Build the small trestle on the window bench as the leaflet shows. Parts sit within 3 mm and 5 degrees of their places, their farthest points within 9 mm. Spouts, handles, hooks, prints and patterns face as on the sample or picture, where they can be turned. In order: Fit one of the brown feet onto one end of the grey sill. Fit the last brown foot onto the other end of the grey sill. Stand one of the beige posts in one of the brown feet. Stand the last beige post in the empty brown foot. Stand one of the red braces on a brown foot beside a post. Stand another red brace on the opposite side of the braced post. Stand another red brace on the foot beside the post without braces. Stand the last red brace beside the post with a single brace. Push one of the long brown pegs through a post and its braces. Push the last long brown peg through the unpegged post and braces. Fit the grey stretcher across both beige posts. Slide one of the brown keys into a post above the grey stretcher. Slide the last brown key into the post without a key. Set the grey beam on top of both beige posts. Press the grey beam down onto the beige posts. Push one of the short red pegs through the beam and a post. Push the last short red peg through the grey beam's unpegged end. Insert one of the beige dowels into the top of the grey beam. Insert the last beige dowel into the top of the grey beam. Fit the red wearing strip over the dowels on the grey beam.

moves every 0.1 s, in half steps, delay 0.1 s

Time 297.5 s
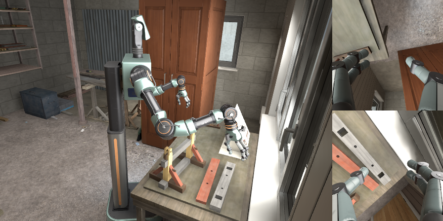C523 R595660478529595488548475416076t500453645i512546647m488546647e502629486 L545677692515598512426503567073t500545645i512455647m488456646e464652692

R489558512510476503500
R486570515512470504500
R483578516515468505500
R484584519515466505500
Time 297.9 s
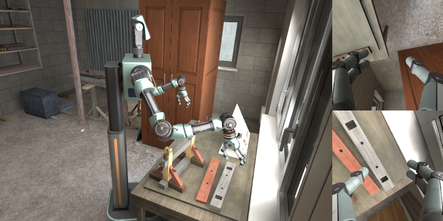C523 R593675481526597502565484426076t500453645i512546647m488546647e499631486 L545677692515598512426503567073t500545645i512455647m488456646e464652692

R484582519515468505500
R484582519515468505500
R487578518516468504500
R487574518514470503500
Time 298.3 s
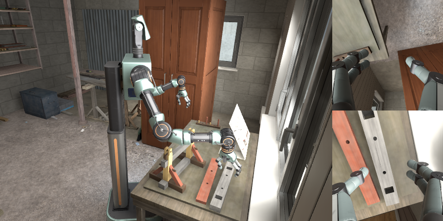C523 R590693485520596519581495442076t500453645i512546647m488546647e500635490 L545677692515598512426503567073t500545645i512455647m488456646e464652692

R488560514510474503500
R490540511507482504500
R493520505504490502500
hold
